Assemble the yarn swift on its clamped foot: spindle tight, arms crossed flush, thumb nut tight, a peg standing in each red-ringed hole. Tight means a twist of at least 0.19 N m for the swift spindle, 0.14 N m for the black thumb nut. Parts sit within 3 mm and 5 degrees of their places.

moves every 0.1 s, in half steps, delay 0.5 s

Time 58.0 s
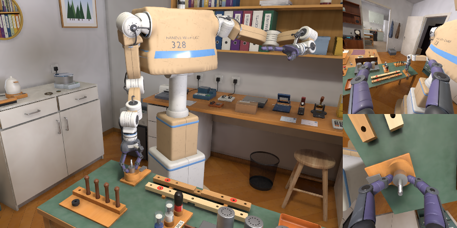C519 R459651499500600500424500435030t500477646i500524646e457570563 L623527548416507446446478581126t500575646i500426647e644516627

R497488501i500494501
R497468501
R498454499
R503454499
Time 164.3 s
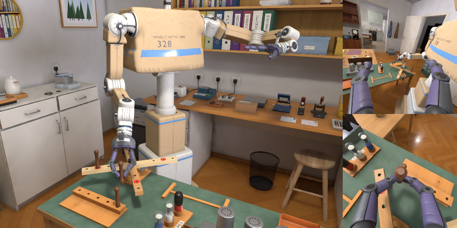C519 R461630460501576436400500500008t500488645i500512646e435572558 L606527559416507445445478581126t500575646i500426647e627516639

R497504501
hold
hold
hold
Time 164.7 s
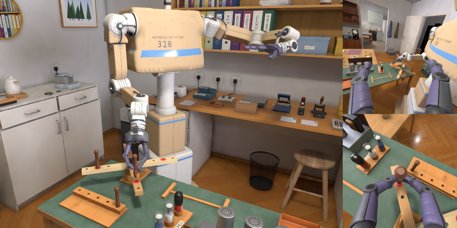C519 R470628464499577436400500501008t500488645i500512646e439572559 L606527559416507445445478581126t500575646i500426647e627516639

hold
R496496498
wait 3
R497504503
R498512506
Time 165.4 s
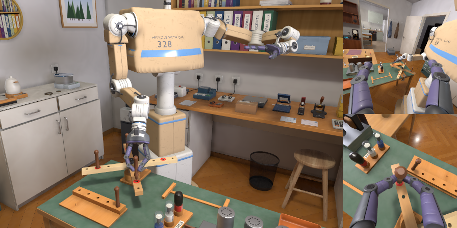C519 R470629464499577436400500501008t500488645i500512646e439572559 L606527559416507445445478581126t500575646i500426647e627516639

R498514506
R497514503
R497514501
R497512501
hold
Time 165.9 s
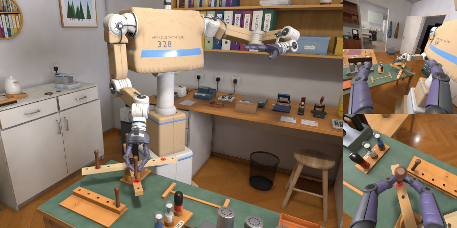C519 R470630464499577436400500501008t500488645i500512646e439572559 L606527559416507445445478581126t500575646i500426647e627516639

R497500501
hold
hold
hold
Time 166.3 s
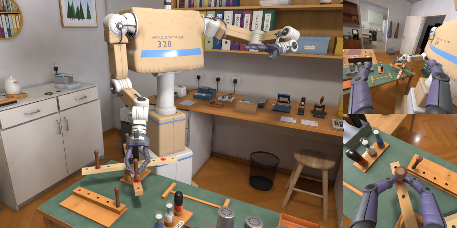C519 R470633465499577436400500501008t500488645i500512646e440572559 L606527559416507445445478581126t500575646i500426647e627516639

R498500499
R498502499
R497504501
R497506501
R497506501
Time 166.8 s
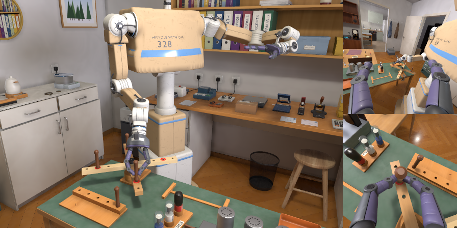C519 R470634465499577436400500501008t500488645i500512646e440572559 L606527559416507445445478581126t500575646i500426647e627516639

R497506501
hold
hold
R498498499
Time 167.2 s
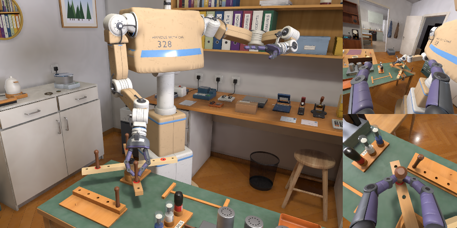C519 R470635465499577436400500501008t500488645i500512646e440572558 L606527559416507445445478581126t500575646i500426647e627516639

hold
Rt500512495i500482492
Rt500504499i500494498
Rt500499500i500501500
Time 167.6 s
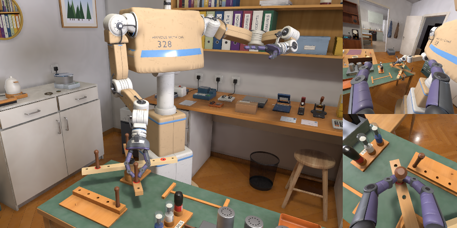C519 R470636465499577436400500501008t500488645i500512646e440572558 L606527559416507445445478581126t500575646i500426647e627516639

Rt500497500i500503500
Rt500495500i500505500
Rt500489500i500511500
Rt500491500i500509500
Ri500506500
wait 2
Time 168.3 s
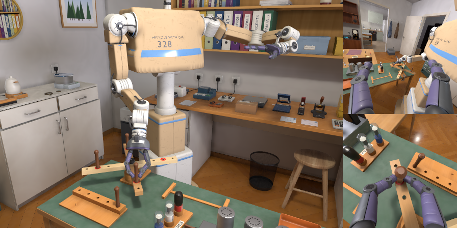C519 R470636465499577436400500501012t500486646i500514646e440572558 L606527559416507445445478581126t500575646i500426647e627516639

hold
hold
R497480512t500488500i500512500
R498458521
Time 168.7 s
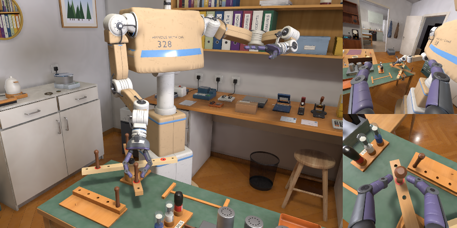C519 R470636465499577436400500501032t500475646i500524646e440572558 L606527559416507445445478581126t500575646i500426647e627516639

R496442526e486500518
R493436523502498501500e485500511
R484438508502494501500i500502500e480498502
R474448489500490500500e470498494
R461458473500484500500
R452468463500480500500
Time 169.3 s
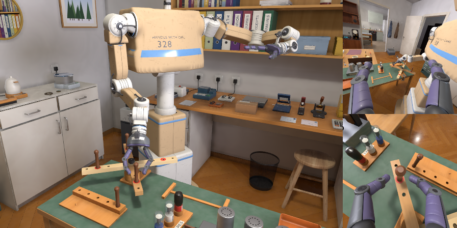C519 R470631468499577436400500501051t500465646i500533647e438572562 L606527559416507445445478581126t500575646i500426647e627516639

R443488459498476499500
R437512459498472499500
R446538469500476500500
R457554478501482498500
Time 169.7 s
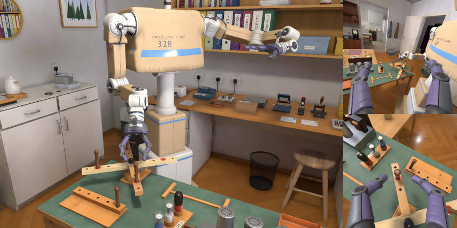C519 R466618468503577436400500495056t500463646i500536646e431571562 L606527559416507445445478581126t500575646i500426647e627516639

R475562488501490498500
R489564495
R498550495500498500500
R501532492
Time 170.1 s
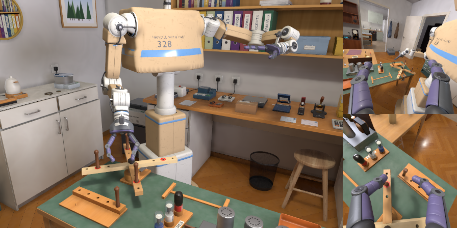C519 R456617460512577437402499480056t500463646i500536647e427571562 L606527559416507445445478581126t500575646i500426647e627516639

R498514495
hold
R497498501
hold
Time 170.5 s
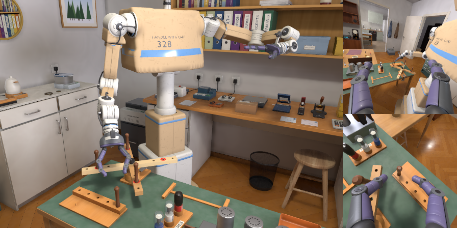C519 R451630457518577439404500472056t500463646i500536647e426571557 L606527559417507445445478581126t500575646i500426647e627516639

hold
hold
R499498502
hold
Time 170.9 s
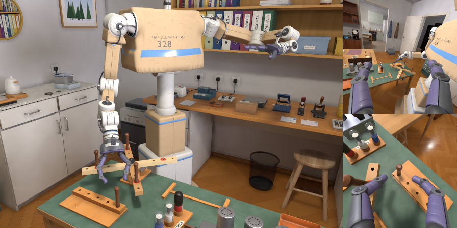C519 R451635455518577439404500471056t500463646i500536647e426571555 L606527559416507445445478581126t500575646i500426647e627516639

R499498502
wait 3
R500512494t500512500i500488500
R502530486498500499500
R505544478t500508500i500492500
R506550474t500505499i500492498
R505548476t500502500i500497500
R504540480t500506499i500491498
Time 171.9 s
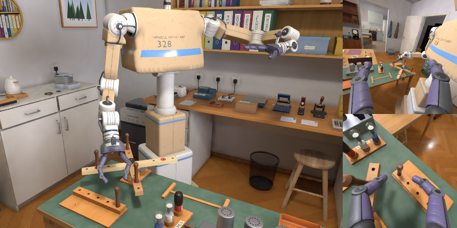C519 R452635455518577439404500471055t500464646i500536647e427571554 L606527559416507445445478581126t500575646i500426647e627516639

R502528486501500498500t500499501i500501501
R501518492t500506499i500491498
R499508497t500499500i500503501
Rt500499500
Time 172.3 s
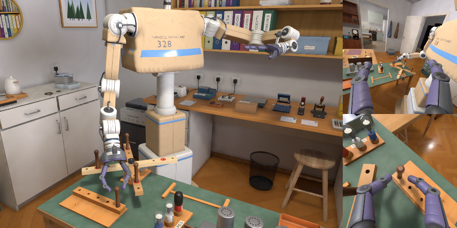C519 R453645450518577438404500471032t500475646i500524646e430570545 L606527559417507445445478581126t500575646i500426647e627516639

R497498501
hold
Rt500504500i500496500
hold
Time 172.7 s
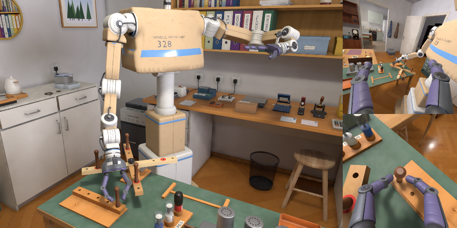C519 R454651448519576438404500471026t500478646i500520646e432569540 L606527559417507445445478581126t500575646i500426647e627516639

R497498501499500502500t500504500
Rt500504500i500496500
Rt500504500i500496500
Rt500504500i500496500
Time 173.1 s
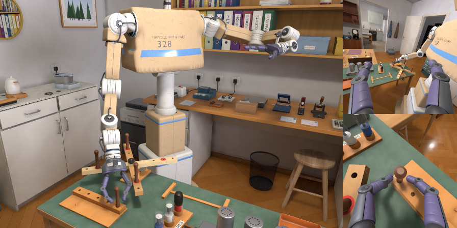C519 R454651447519577438404500471029t500477646i500522646e432569539 L606527559416507445445478581126t500575646i500426647e627516639

Rt500504500i500496500
Rt500504500i500496500
Rt500502500i500499500
Rt500505498i500491497
